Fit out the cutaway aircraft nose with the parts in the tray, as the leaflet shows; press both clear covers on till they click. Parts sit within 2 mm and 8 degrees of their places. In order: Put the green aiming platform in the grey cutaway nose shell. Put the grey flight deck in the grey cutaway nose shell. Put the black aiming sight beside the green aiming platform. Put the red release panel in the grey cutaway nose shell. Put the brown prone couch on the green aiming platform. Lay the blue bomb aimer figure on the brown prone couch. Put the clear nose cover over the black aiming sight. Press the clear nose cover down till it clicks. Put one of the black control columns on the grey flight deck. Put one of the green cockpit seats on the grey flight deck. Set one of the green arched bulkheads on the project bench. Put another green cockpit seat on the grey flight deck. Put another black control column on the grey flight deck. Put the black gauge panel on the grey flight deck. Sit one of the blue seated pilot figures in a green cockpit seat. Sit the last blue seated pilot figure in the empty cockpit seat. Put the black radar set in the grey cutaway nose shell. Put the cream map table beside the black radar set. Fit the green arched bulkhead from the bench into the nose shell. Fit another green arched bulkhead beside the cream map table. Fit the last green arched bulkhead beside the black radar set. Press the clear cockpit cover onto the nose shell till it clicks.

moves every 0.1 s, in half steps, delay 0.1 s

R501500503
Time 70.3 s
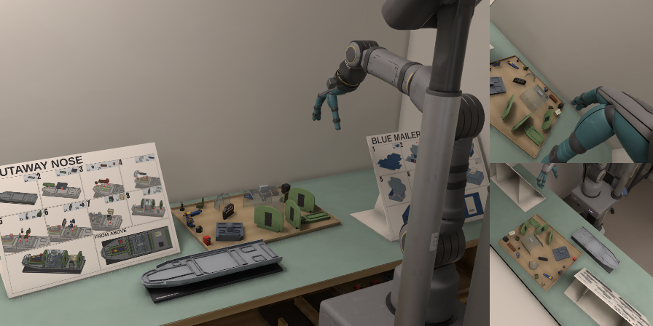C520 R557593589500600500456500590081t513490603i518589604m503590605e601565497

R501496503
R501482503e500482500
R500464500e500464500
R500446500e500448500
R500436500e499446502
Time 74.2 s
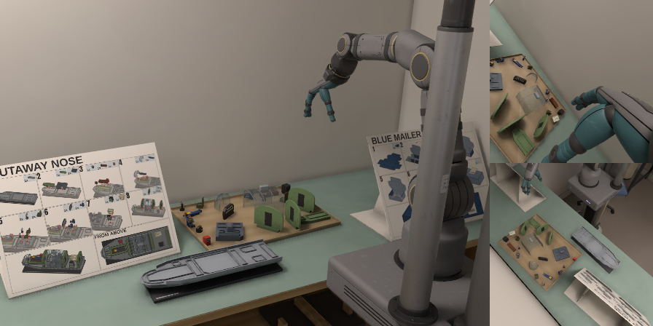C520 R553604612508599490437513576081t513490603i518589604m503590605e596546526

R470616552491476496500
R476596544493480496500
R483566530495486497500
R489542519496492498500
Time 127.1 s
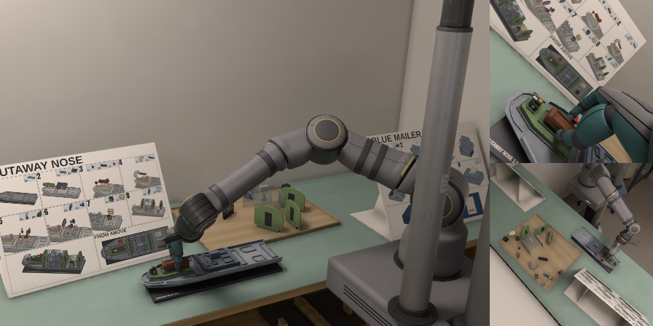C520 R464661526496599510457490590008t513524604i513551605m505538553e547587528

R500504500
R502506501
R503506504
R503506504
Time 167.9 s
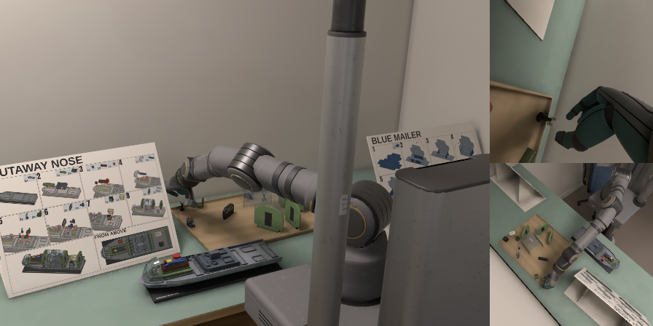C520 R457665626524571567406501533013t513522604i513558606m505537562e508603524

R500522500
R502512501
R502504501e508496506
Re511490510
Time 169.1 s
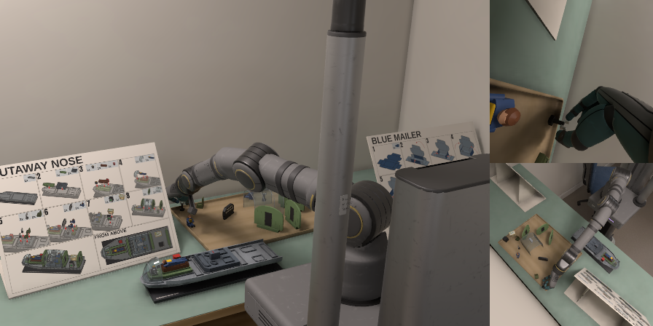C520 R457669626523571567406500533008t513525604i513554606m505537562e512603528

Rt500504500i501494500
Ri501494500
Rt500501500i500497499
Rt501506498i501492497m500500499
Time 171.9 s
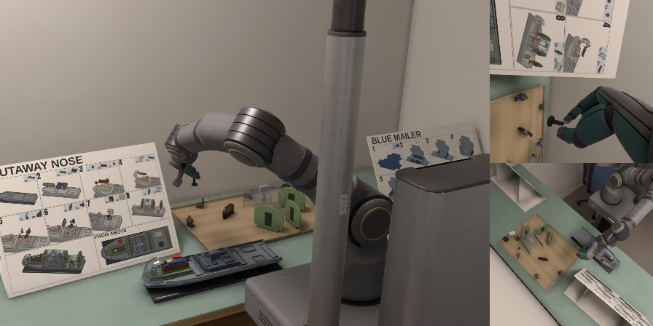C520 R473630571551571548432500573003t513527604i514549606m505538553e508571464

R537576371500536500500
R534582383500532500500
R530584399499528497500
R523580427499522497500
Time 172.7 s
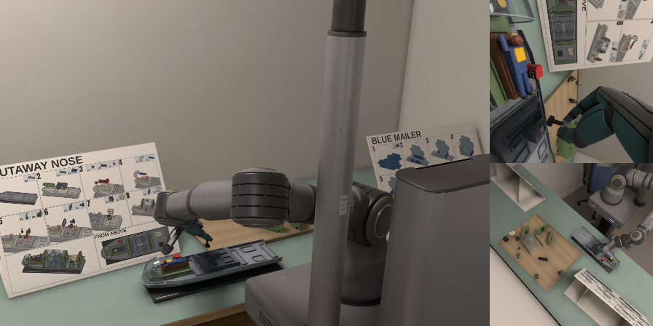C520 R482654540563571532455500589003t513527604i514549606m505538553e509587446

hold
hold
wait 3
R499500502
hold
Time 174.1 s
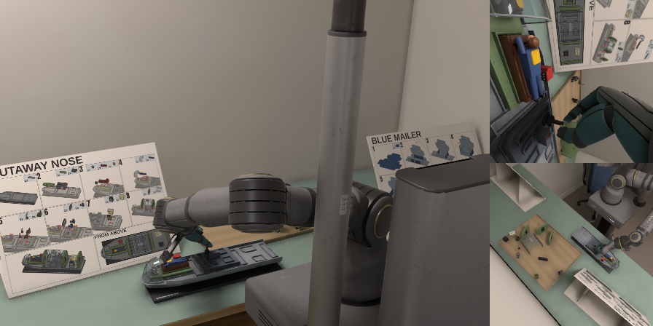C520 R482656540563570533456498590003t513527604i514549606m505538553e509588445

R503504504
R501506503
R503506504
R503508504t502511497
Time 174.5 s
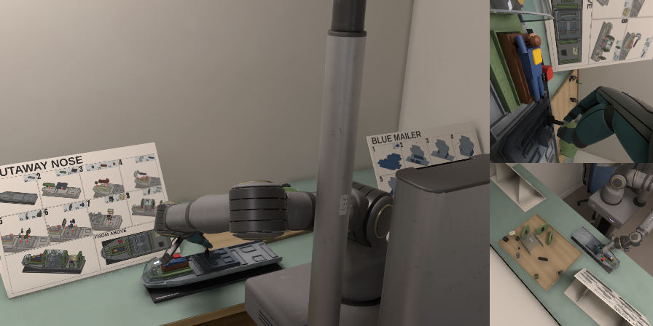C520 R482657540562570534456495590003t513527604i514549606m505538553e509590444

R503508504
hold
hold
hold
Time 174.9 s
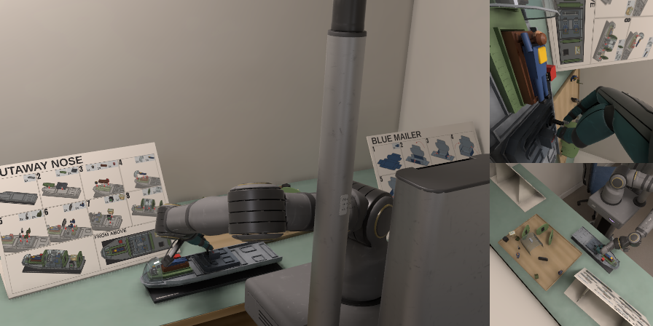C520 R482658540562570534456495590004t513527604i514549606m505538553e508591445

Rt502508498i501492498
Rt500503499i500497499
Rt500499500i500501500
Rt500498500
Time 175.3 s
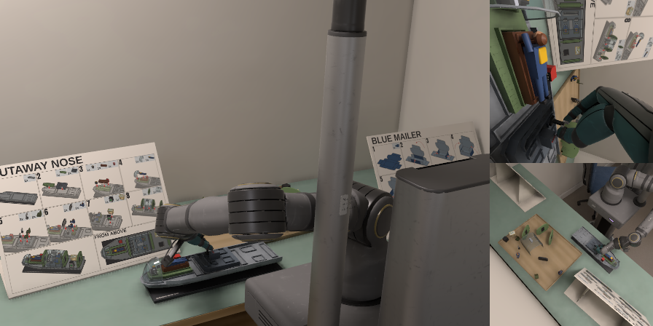C520 R482658540562570534456495590004t513527604i513550606m505538553e508591445

Ri500502500
Rt501498500i500502500
Rt501494500i500507499m500500501
Rt500493500m500501503
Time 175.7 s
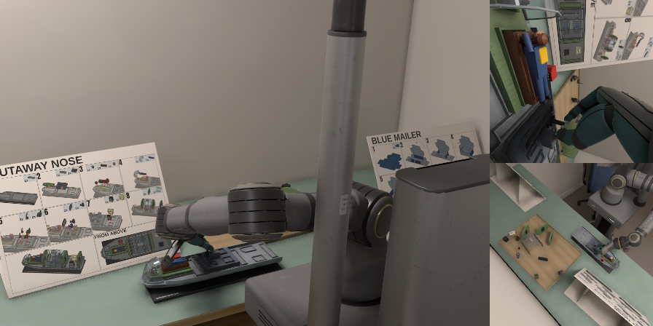C520 R482658540562570534456495590009t513524604i514553606m505538553e508591445

Rt500493500i499504500m500500504
Rm500500505
Rm500500505
Rm500500503
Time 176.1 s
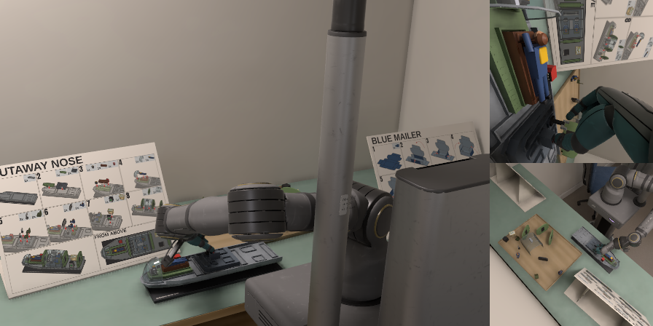C520 R482658540562570534456495590017t512518604i513557606m505538558e508591445

Rm500500502
hold
R502496501t501500501m500500501
R502490501t501501501m500500501
R501480503
R500470513498502504500t500503500
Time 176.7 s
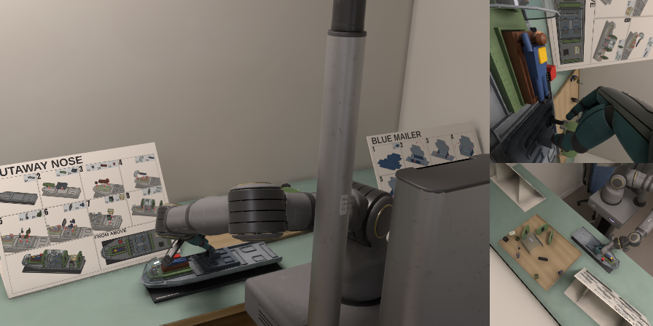C520 R482657540562570534456495590017t513518605i513557606m505538560e509590444

R499462529496504509500t500501500i500502500m500499501
R499464555494510517500
R498472580489514526500
R496482607487518536500m500500501
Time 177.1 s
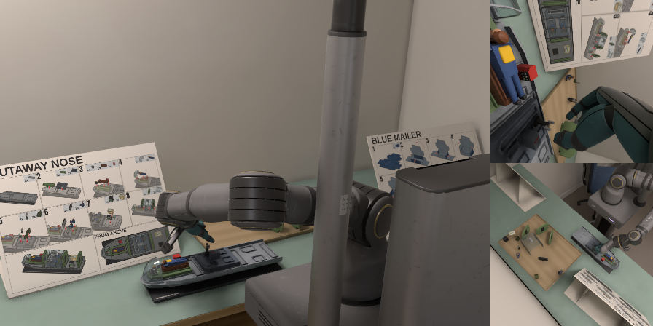C520 R482651547558576529461495592016t513519605i513559606m505537562e507584451

R494488629483522543500m500500501
R494494642482524549500e472462638
R495500649485524553500
R497506650486524555500
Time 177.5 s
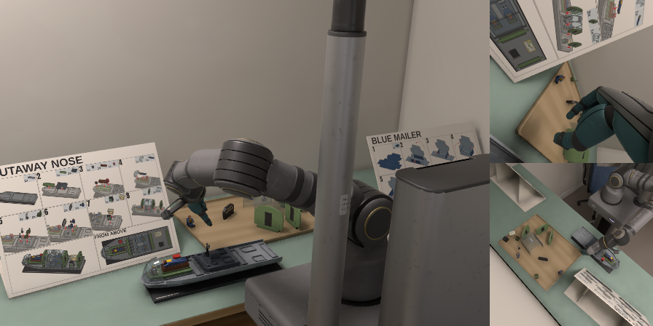C520 R480651569538592513475496597016t513519605i513559606m505537562e502577473

R497510650488524555500
R497514650490524555500
R495516649492524556500
R496520648494524557500
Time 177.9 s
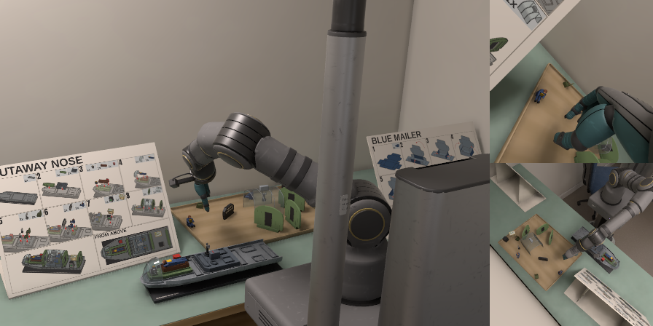C520 R478653592513599504489497599016t513519605i513559606m505537562e504576499

R497522646496524558500
R496526639497522555500
R496528630499520551500
R497530610500518545500
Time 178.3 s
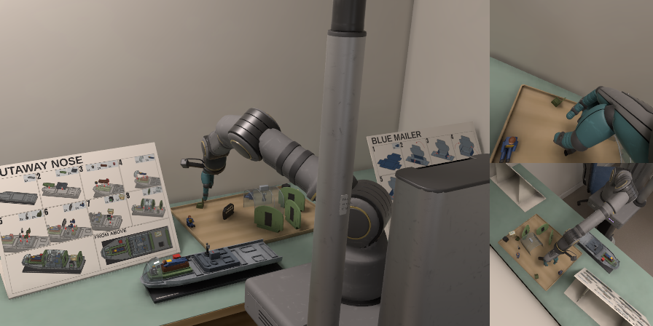C520 R476656616481598502504499600016t513519605i513559606m505537562e512584522

R497528588502514537500
R497526559501510525500
R496522536501506516500
hold
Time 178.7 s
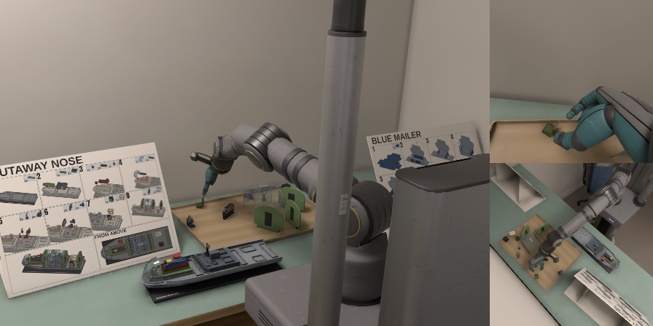C520 R475660631462593505513500599016t513519605i513559606m505537562e518595533

hold
R500502500501500503500
hold
hold
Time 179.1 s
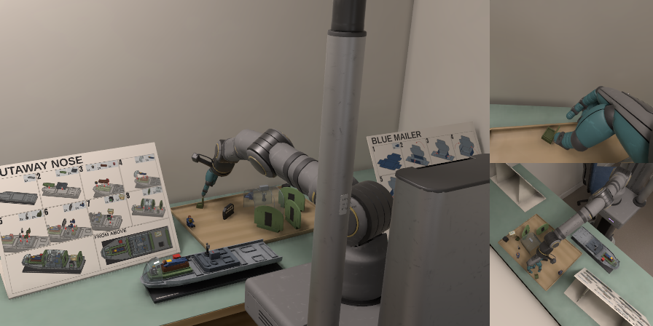C520 R475662632460591505513500599016t513519605i513559606m505537562e519596533

R497504501
R495510502
R493524501
R493532501
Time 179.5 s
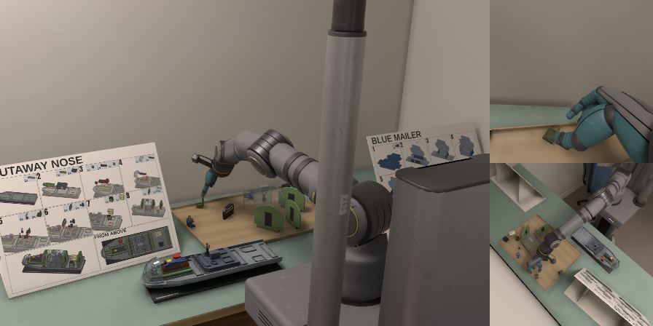C520 R474663633460591506513500599016t513519605i513559606m505537562e519598534

R496532500
R497524501t500504500i500496500
R500514500t500507500i500494500
R502508501i500494500
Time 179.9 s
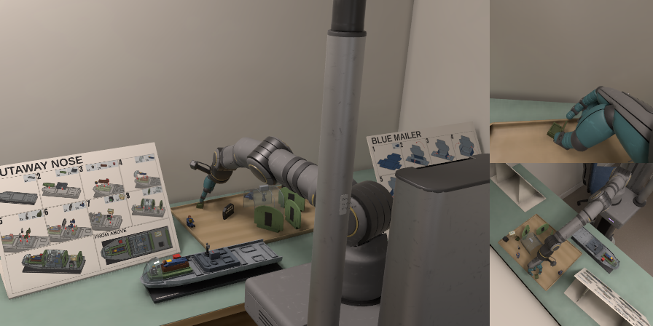C520 R473668633460591506513500599014t513521605i513558606m505537562e519602534

R502504501t499506500i500493500
Rt500506500i501493500
Rt500504499i501496499
R501498498t500508497i501492497m500500498
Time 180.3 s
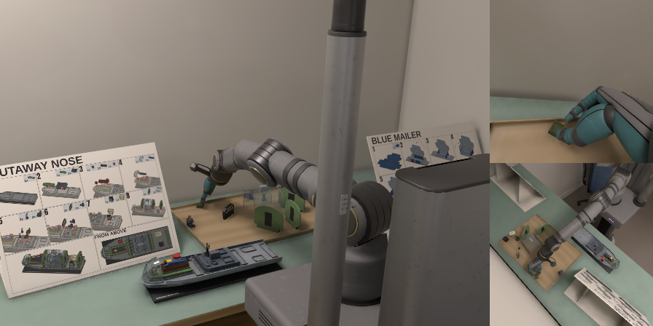C520 R473669633460591506513500599007t513526606i513553607m505537562e519603535

R501494498t501512495i502489495m500500497
R500486500t501512496
R502470501m500500497
R502456501
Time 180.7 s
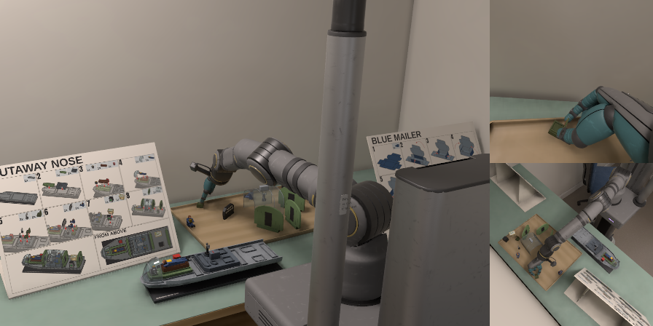C520 R473668633460591506513500599006t513527604i514552605m505537560e519601534

R500446500m500500497
R500446500
R500456500
R503470499m500500498
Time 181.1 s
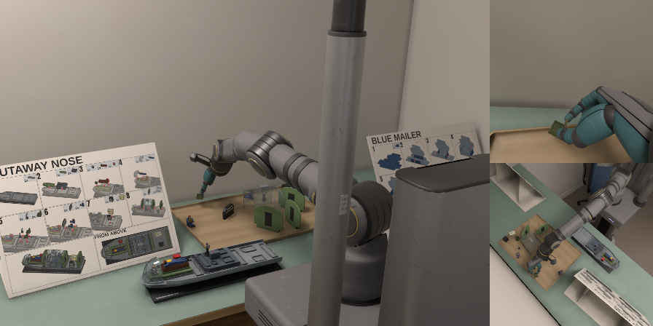C520 R473659633460591506513500599006t513526604i514552605m505537557e519596533

R503484499
hold
Rt502511497m500500498
hold
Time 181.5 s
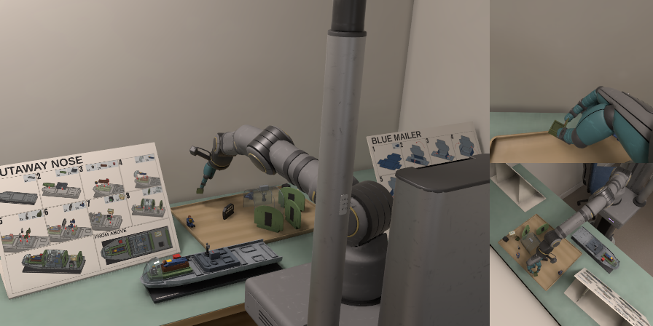C520 R473656632460591506513500599006t513526604i514552605m506537555e519595533

R502498501
hold
hold
hold
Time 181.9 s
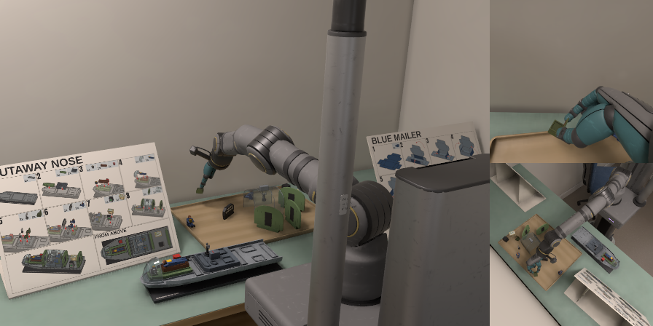C520 R473656633460591506513500599006t514526605i514552605m506537554e519595533

R503498499
hold
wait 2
B500499500
B500493500
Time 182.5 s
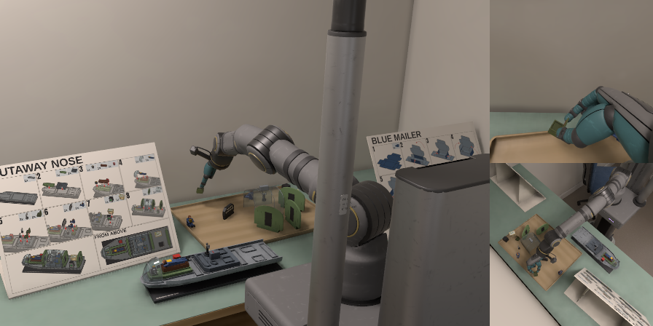C520 R474656632460591506513500599006t514526605i514552605m506537554e519594533

B500482500
B500467500
B501454499
B501443499
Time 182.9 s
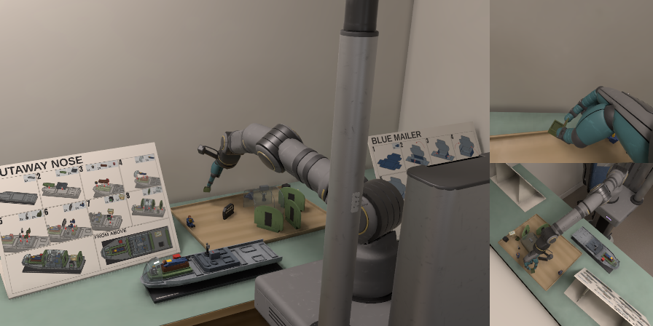C520 R484656637460591506513500599006t514526605i514552605m506537554e529594538

B501437499
B500432500
B501432499
B501434499
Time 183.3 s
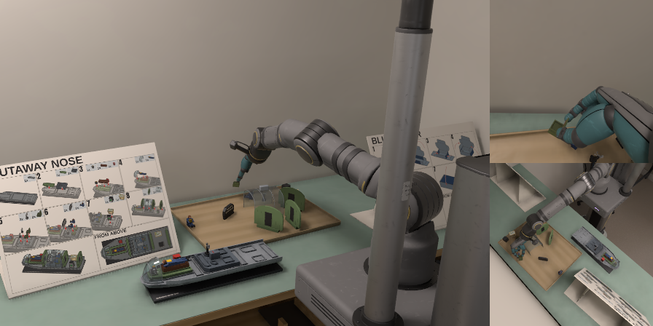C520 R511656651460591506514500599006t514526605i514552605m506537554e552594550

B501439499
B500447500
B500459500
B500472500
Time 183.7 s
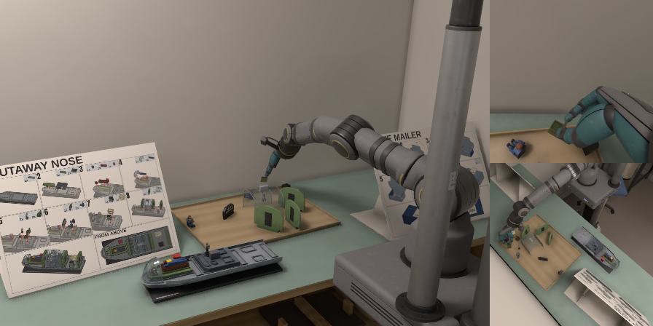C520 R529656660459591506514500599006t514526605i514552605m506537554e572594560

B500486499
hold
hold
hold
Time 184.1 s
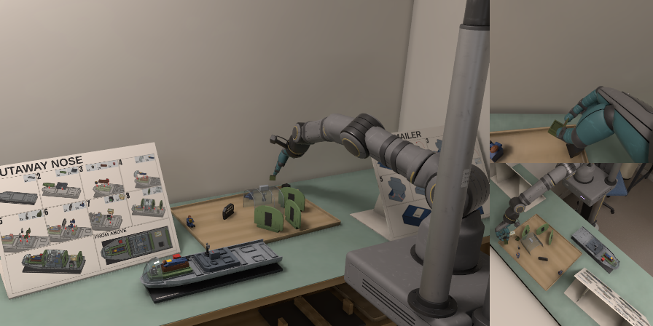C520 R530656661460591506514500599006t514526605i514552605m506537554e575594561

hold
hold
hold
R501490498
R499480493t502512496m500501499
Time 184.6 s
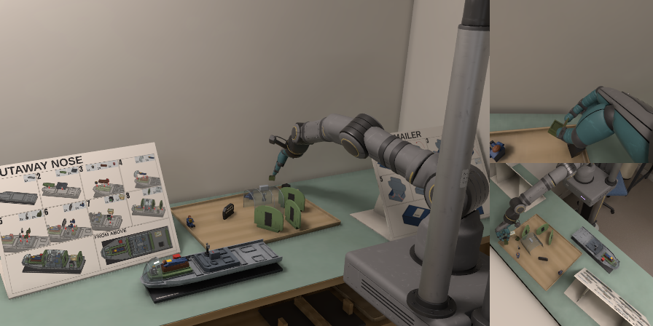C520 R530655661460591506514500599006t514526605i514552605m506537554e575594561

R494466477500496500500
R487460458500494500500
R478454431500490500500
R471456405500486500500
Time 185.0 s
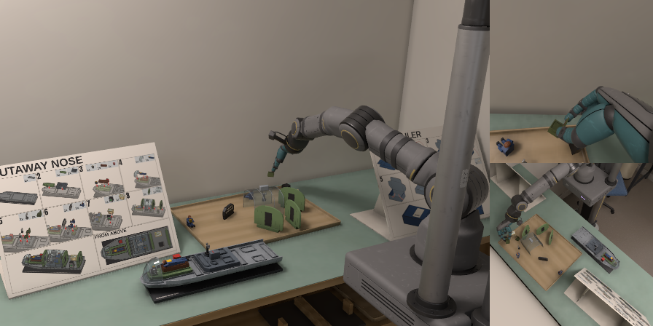C520 R528649653459591505510500599006t515527604i514552605m506538553e573585556

R462460381500482500500
R457466365498480499500
R454474357499478497500
R454480353499478497500
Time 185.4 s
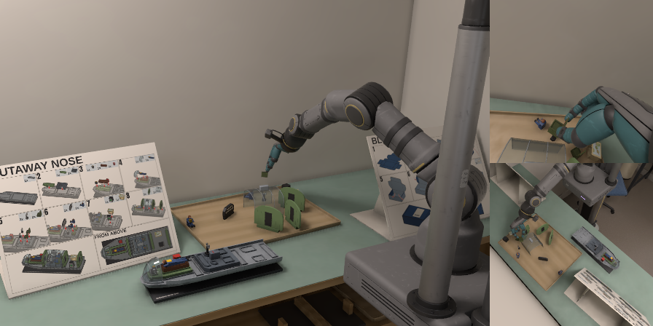C520 R520643630459591500498499600006t515527604i514552605m506538553e573568543

R454484353498478499500
R454488353498478499500
R454492353498478499500
R452496352500478500500
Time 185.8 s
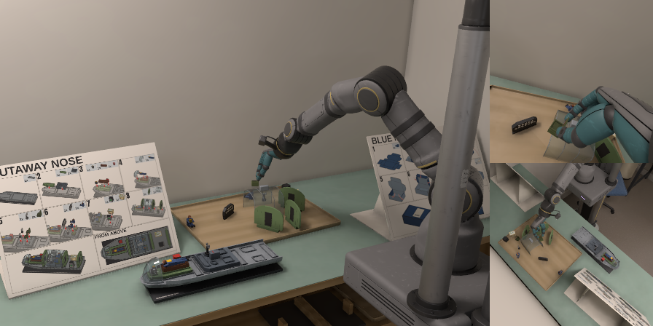C520 R512641605460592495485499599006t515527604i514552605m506538553e576558530

R452500354500478500500
R453504355500478500500
R453508355498478499500
R453512355498478499500
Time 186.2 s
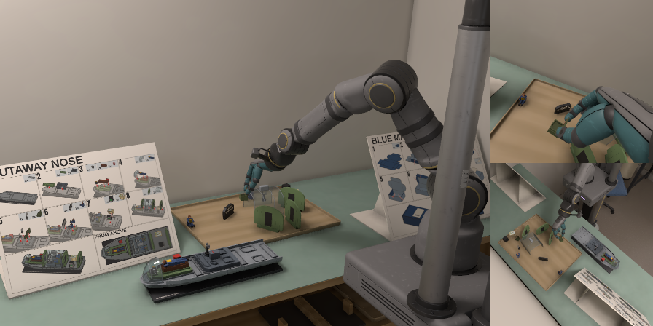C520 R504642579461592490473499596006t515527604i514552605m506538553e577555517

R452518356498478499500
R455522360500480500500
R460530373500482500500
R465534389500484500500
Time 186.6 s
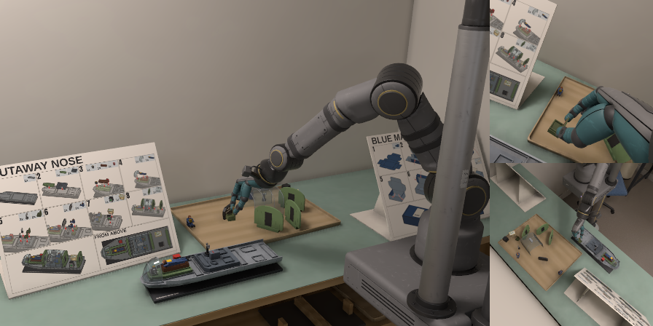C520 R496647555463592486462499592006t515527604i514552605m506538553e576555504

R473540418500488500500
R482542442498490499500
R491540469t500511497i501489497
R497530487
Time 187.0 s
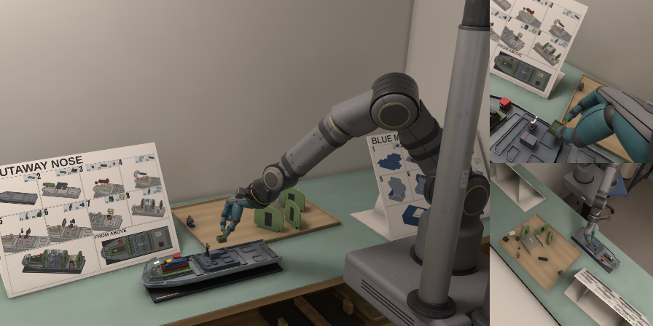C520 R493654545464592483457500590006t514527604i513553605m506538553e573559500

R501518498
hold
hold
R501500503
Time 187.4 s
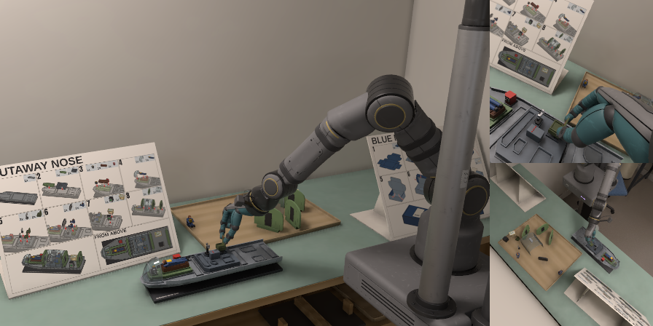C520 R493655545464592483457500590006t514527604i513553605m506538553e572559501

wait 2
R504500502502498501500
R504502502502496501500
R504504502
R501506503
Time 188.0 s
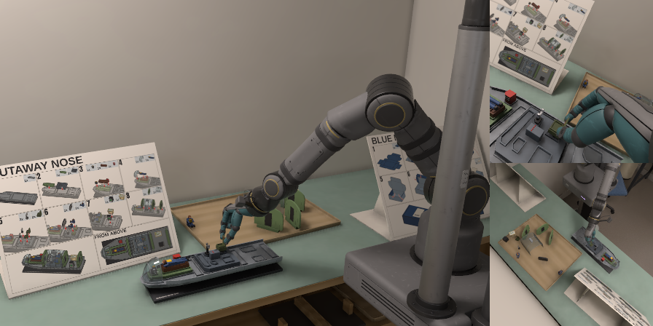C520 R493656545464592483455499589006t514527604i513553605m506538553e572559502

R501508503
R501508503
R501506503
R501506503
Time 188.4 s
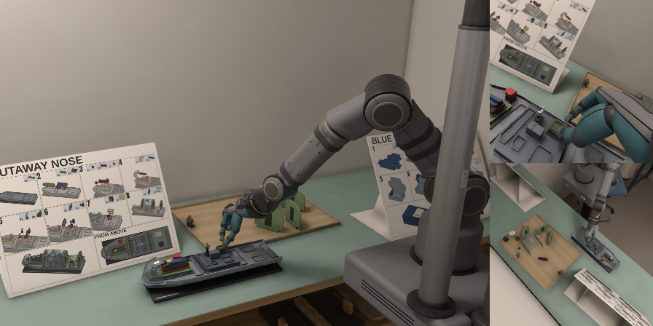C520 R493657545464592483455499589006t514527604i513553605m506538553e571559503

hold
R502502501
hold
hold
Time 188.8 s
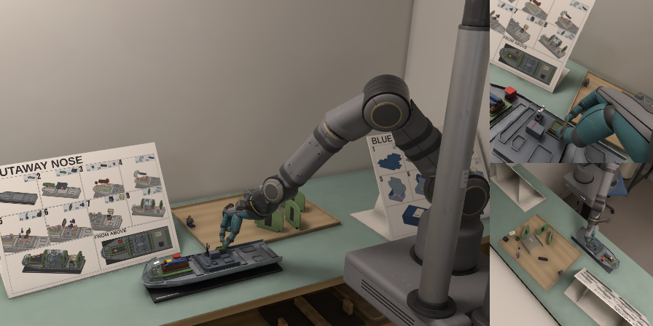C520 R493658545464592483455499589006t514527604i513553605m506538553e571560504

Rt500505499i501494499
Rt501500500i500499500
Rt500499500i500501500
Rt500499500i500502500
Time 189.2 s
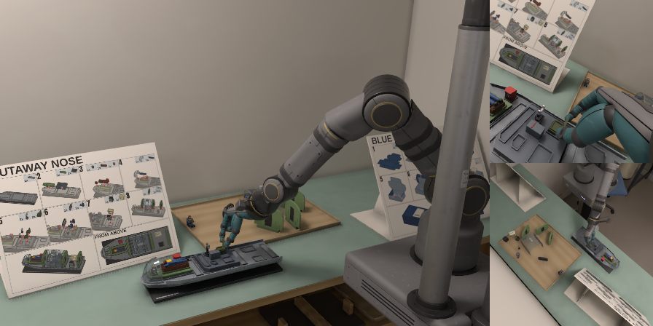C520 R493658545464592483455499589009t514525605i513555606m506538553e571560504

Rt500498500i500502500
Rt500497500i500503500
Rt499495500i500504500m500499504
Rm500498506
Rm500498506
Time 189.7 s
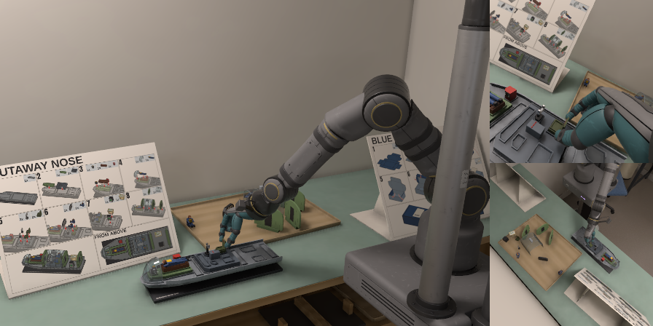C520 R493658545464592483455499589014t514521605i513558606m506537556e571560504

Rm500500505
Rt499499500m500501504
Rm500500502
Rm500500502
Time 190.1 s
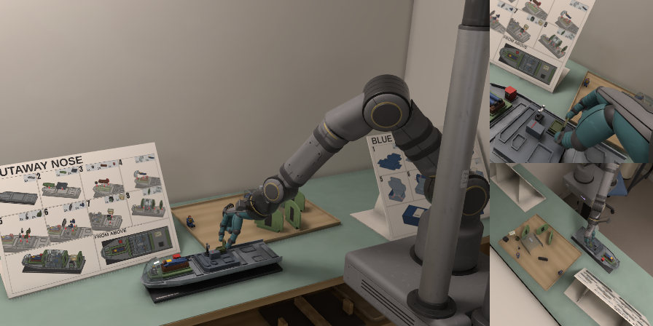C520 R493658545464592483455499589016t513520605i513559606m506536562e571560504

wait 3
R501496503
R502488501
R502482501
R502478501
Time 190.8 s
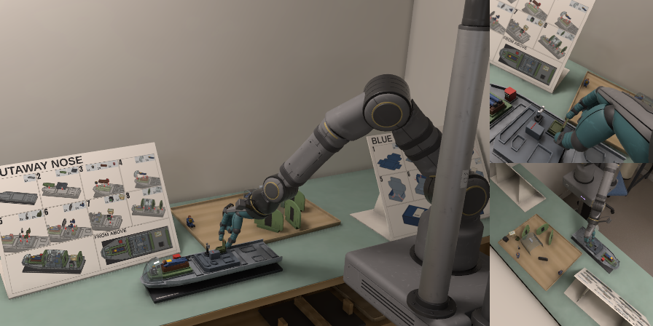C520 R493657545464592483455499589016t513520605i513559606m506536562e572559503

R501482503
hold
hold
hold
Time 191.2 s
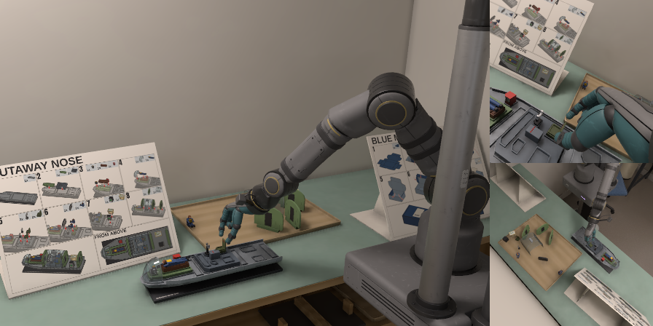C520 R493654545464592483455499589016t513520605i513559606m506536562e573558502

hold
Rt500497501i500504501m499500504
Rt500488501i501514501m499504519
Rt500478500i502522500m498524537
Rt500474498i505524498m498544537
Rt500480497i504517497m498544523
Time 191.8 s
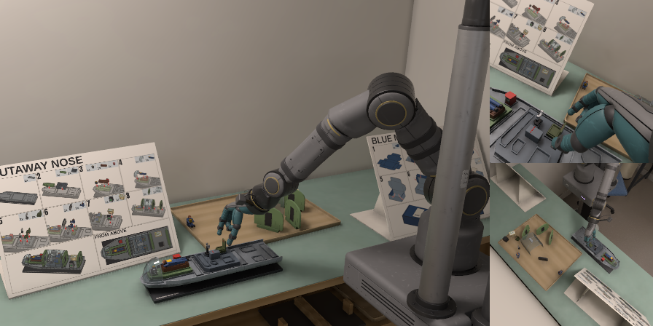C520 R493654545464592483455499589055t513500606i515580606m503556599e573558502

Rm501533507
Rm501517500
hold
hold
